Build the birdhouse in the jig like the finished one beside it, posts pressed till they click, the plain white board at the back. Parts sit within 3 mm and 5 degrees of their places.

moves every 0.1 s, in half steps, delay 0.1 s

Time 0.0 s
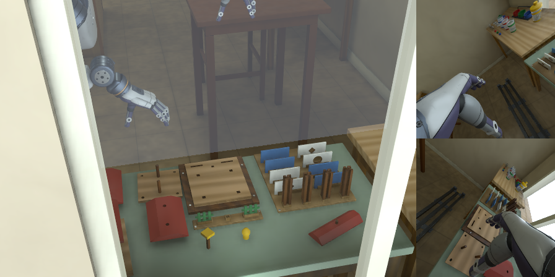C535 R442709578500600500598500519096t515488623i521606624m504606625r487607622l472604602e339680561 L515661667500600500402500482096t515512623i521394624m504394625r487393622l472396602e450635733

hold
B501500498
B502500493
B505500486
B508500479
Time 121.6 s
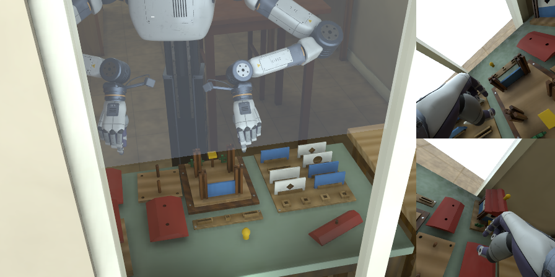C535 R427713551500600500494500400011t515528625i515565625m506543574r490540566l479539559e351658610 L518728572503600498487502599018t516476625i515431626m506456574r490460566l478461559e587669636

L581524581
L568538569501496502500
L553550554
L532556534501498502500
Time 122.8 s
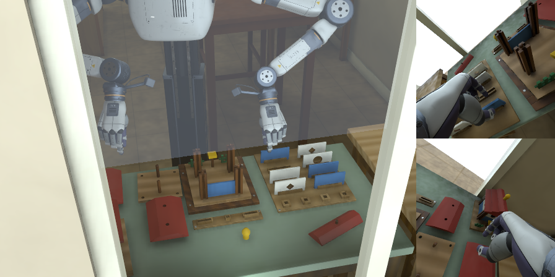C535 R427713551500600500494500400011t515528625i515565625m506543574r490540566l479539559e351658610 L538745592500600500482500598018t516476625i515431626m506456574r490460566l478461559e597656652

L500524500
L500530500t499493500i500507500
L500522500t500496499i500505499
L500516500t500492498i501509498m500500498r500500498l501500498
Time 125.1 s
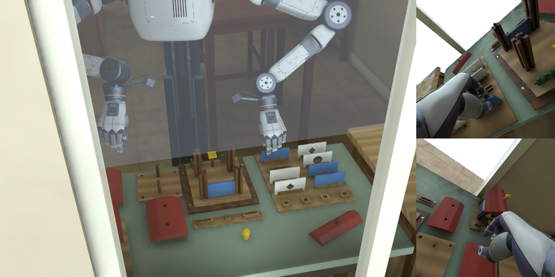C535 R427713551500600500494500400011t515528625i515565625m506543574r490540566l479539559e351658610 L538751592500600500481500598000t518459623i517442625m506456575r490460566l479461559e596660652

L500492500
L500484500
L500470500
L500460500
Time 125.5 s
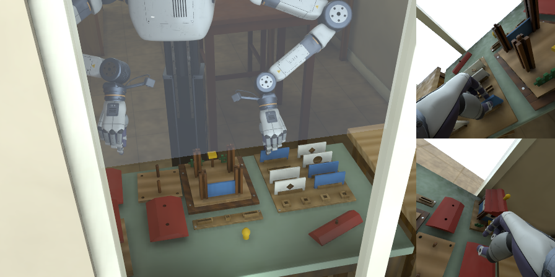C535 R427713551500600500494500400011t515528625i515565625m506543574r490540566l479539559e351658610 L538750592500600500481500598000t518460623i517442625m506456575r490460566l479461559e596659652

L500446500501500498500
L498434499
L494418498499502496500
L490408497500504494500
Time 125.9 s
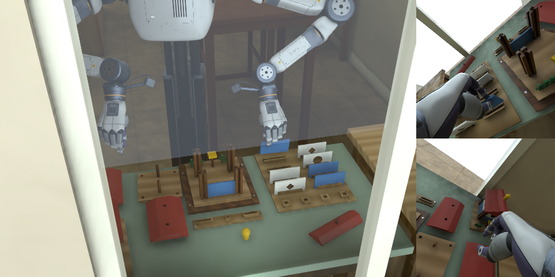C535 R427713551500600500494500400011t515528625i515565625m506543574r490540566l479539559e351658610 L538740592501600500481500598000t518460623i517442625m506456575r490460566l479461559e598653653

L472404490500504492500
L449410484500504492500e490520468
L420434474500504492500e469574440
L403460467498504491500e444610418
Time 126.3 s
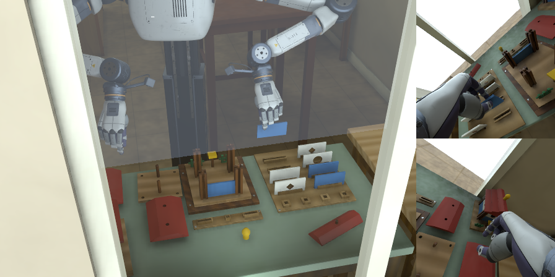C535 R427713551500600500494500400011t515528625i515565625m506543574r490540566l479539559e351658610 L533722591505600499484501599000t518460623i517442625m506456575r490460566l479461559e598650651

L392484464498502491500e419628405
L388494463498502491500e401620400
L390498463500502492500e391600405
L394500464500504492500e389578413
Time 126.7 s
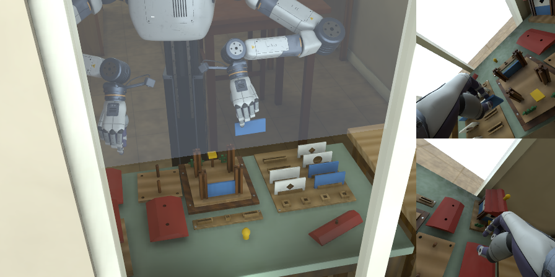C535 R427713551500600500494500400011t515528625i515565625m506543574r490540566l479539559e351658610 L513716584511599498486503599000t518460623i517442625m506456575r490460566l479461559e585672633

L405500467498504493500e399556428
L416504473497504495500e410540442
L431506479499502496500e425528454
L445508483e439518466
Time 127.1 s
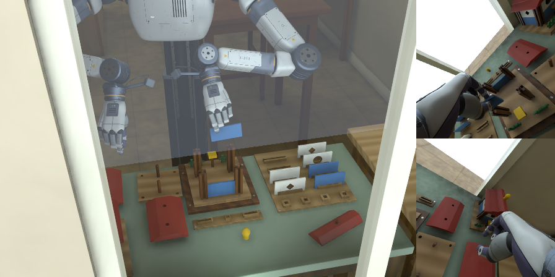C535 R426713551500600500494500400011t515528625i515565625m506543574r490540566l479539559e351658610 L494716577516599498488504599000t518460623i517442625m506456575r490460566l479461559e565685618

L462512487499500498500
L477516492
L490512497
hold
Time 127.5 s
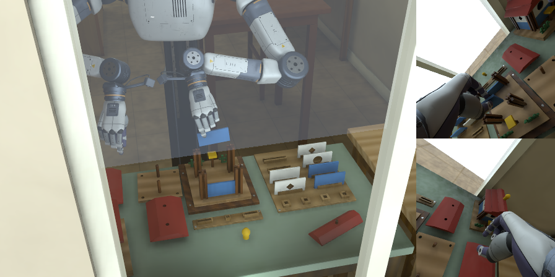C535 R427713551500600500494500400011t515528625i515565625m506543574r490540566l479539559e351658610 L486718574518598497489505599000t518460623i517442625m506456575r490460566l479461559e556688614

hold
L500500500
hold
L500500500501498498500
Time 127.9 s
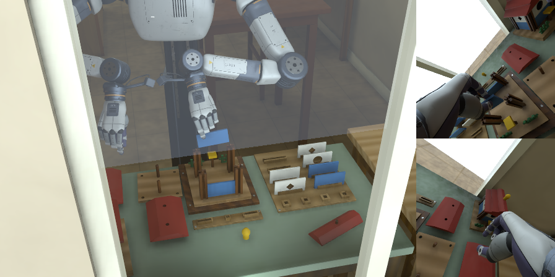C535 R427713551500600500494500400011t515528625i515565625m506543574r490540566l479539559e351658610 L486719574518598497489505599000t518460623i517442625m506456575r490460566l479461559e555688614

L498498499499492498500
L498500499497490497500
L498506499499494498500
L500512500
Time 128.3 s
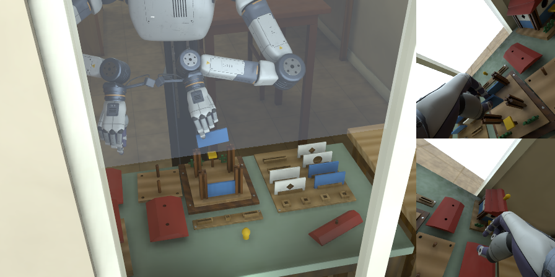C535 R427713551500600500494500400011t515528625i515565625m506543574r490540566l479539559e351658610 L485719574519598497484506599000t518460623i517442625m506456575r490460566l479461559e553689613

L500514500
L500512500
L500512500
L500510500
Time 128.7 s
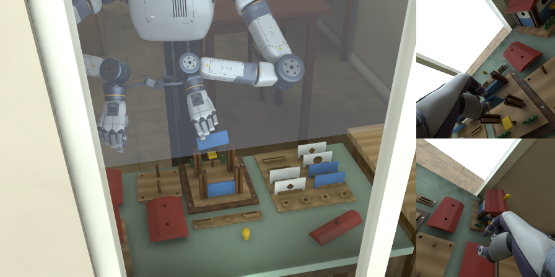C535 R427713551500600500494500400011t515528625i515565625m506543574r490540566l479539559e351658610 L485722574520598497484506599000t518460623i517442625m506456575r490460566l479461559e553689614

L498506499499500502500
L498502499499500504500
L500502500498500508500
L504504499497500510500
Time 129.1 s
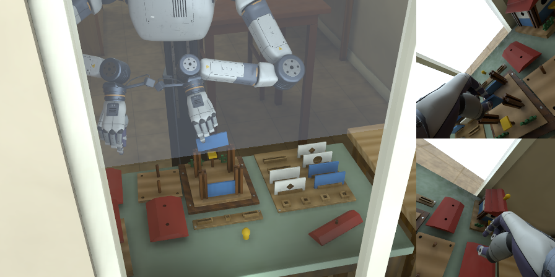C535 R427713551500600500494500400011t515528625i515565625m506543574r490540566l479539559e351658610 L485723574518598497484506599000t518460623i517442625m506456575r490460566l479461559e553690615

L506506500499500512500
L506508502499500512500
L506510502497500510500
L506512502498500508500
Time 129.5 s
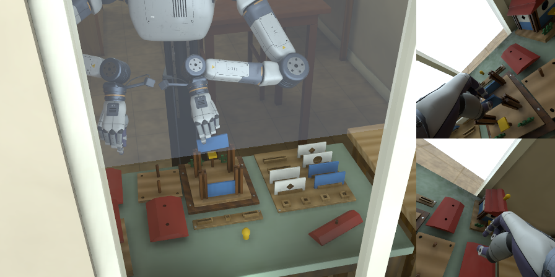C535 R427713551500600500494500400011t515528625i515565625m506543574r490540566l479539559e351658610 L486724574511599496483506598000t518460623i517442625m506456575r490460566l479461559e557690618

L504512501
L502510501
hold
hold
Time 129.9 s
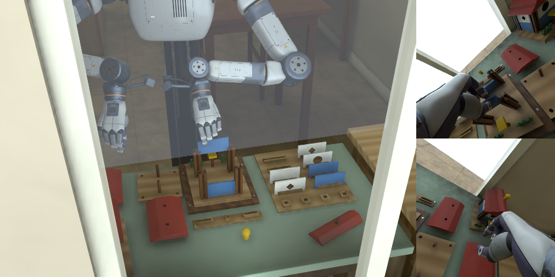C535 R427713551500600500494500400011t515528625i515565625m506543574r490540566l479539559e351658610 L486726574508600495483506598000t518460623i517442625m506456575r490460566l479461559e559690620

hold
L500520500
L500540500
L502558501e503508513
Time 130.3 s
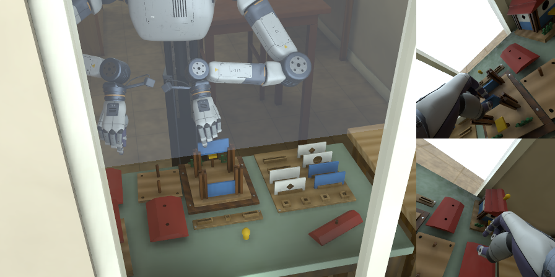C535 R427713551500600500494500400011t515528625i515565625m506543574r490540566l479539559e351658610 L486729574508600495483506598000t518460623i517442625m506456575r490460566l479461559e559690620

L500562500e503508513
L500560500e501510513
L499552502e498512514
L500544500e497510512
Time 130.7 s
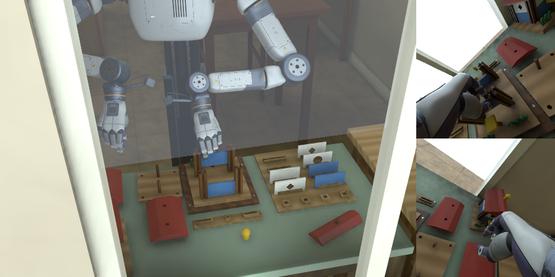C535 R427713551500600500494500400011t515528625i515565625m506543574r490540566l479539559e351658610 L486740574508600495483506598000t518460623i517442625m506456575r490460566l479461559e559692623

L500534500e498506508
L500528500
L500520500
L500510500
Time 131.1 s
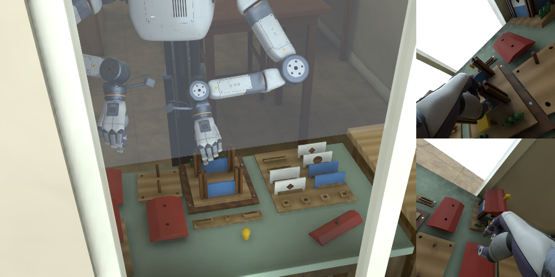C535 R427713551500600500494500400011t515528625i515565625m506543574r490540566l479539559e351658610 L486747574508600495483506598000t518460623i517442625m506456575r490460566l479461559e559694625

hold
hold
Lt500498499i500502499
Lt500499500i500501500
Lt500502500i500498500
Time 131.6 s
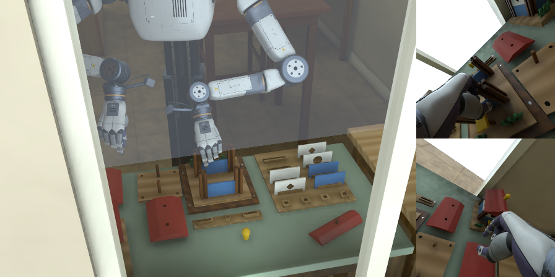C535 R427713551500600500494500400011t515528625i515565625m506543574r490540566l479539559e351658610 L486748575508600495483506598000t518460623i517442625m506456575r490460566l479461559e559694625

Lt500504500i500496500
Lt499513500i499489500
Lt499514501
Lt498511501i498494501
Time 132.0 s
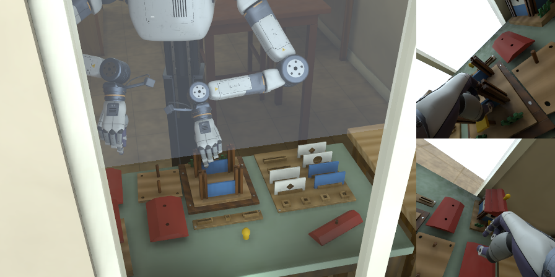C535 R427713551500600500494500400011t515528625i515565625m506543574r490540566l479539559e351658610 L486748575508600495483506598003t517464623i517437625m506456575r490460566l479461559e559694625

hold
L500498500i499500500
hold
L500492500
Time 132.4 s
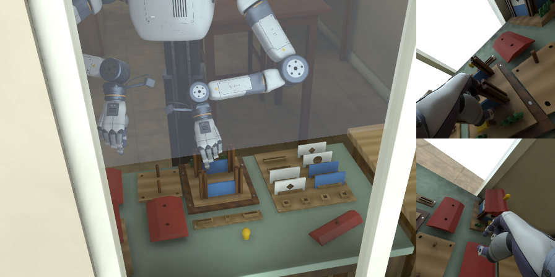C535 R427713551500600500494500400011t515528625i515565625m506543574r490540566l479539559e351658610 L486747575508600495483506598017t516475624i515431626m506456575r490460566l479461559e559694625

L500484500
L500470500
L500456500
L500440500
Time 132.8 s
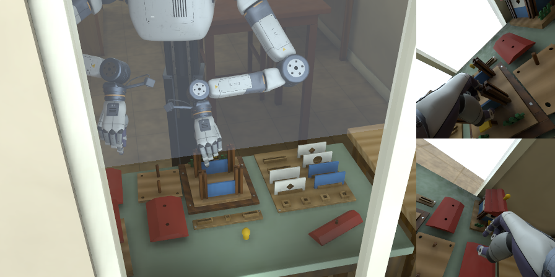C535 R427713551500600500494500400011t515528625i515565625m506543574r490540566l479539559e351658610 L486744575508600495483506598017t516476624i515431625m506456575r490460566l479461559e559694625

L500428500e504482478
L507418498
L518412497502500501500
L544426491501500502500
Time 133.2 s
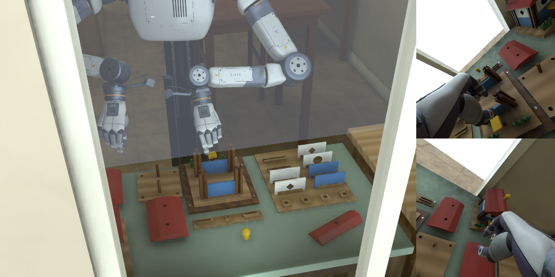C535 R427713551500600500494500400011t515528625i515565625m506543574r490540566l479539559e351658610 L487731574508600495483507598017t516476624i515431625m506456575r490460566l479461559e560691621

L578456487501500502500
L605490481501500502500e594438543
L614512480503500503500e597432554
L616524478e589432560
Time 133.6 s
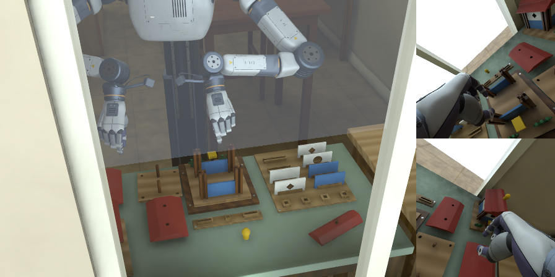C535 R426713551500600500494500400011t515528625i515565625m506543574r490540566l479539559e351658610 L500721572507600496483505598017t516476624i515431625m506456575r490460566l479461559e572682624

L614530480501498502500e576436563
L612530479501498502500e565432557
L614530480
L614530480501500502500
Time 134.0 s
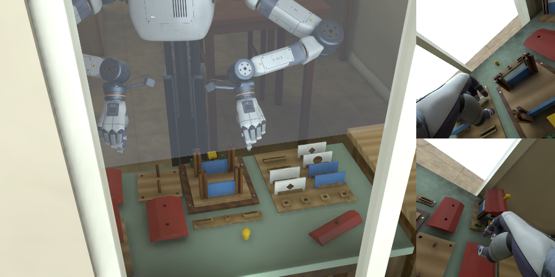C535 R427713551500600500494500400011t515528625i515565625m506543574r490540566l479539559e351658610 L522726568505600497482504598017t516476624i515431625m506456575r490460566l479461559e587669636

L614530480501500504500
L614530480
L614530480501500502500
L609530481501500502500
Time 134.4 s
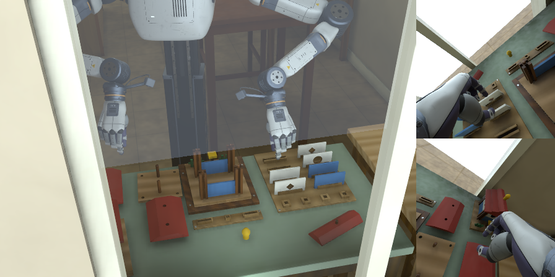C535 R427713551500600500494500400011t515528625i515565625m506543574r490540566l479539559e351658610 L544732564503600498482502598017t516476624i515431625m506456575r490460566l479461559e595657645

L607528480501500502500
L600528482501500502500
L592526484
L577526486
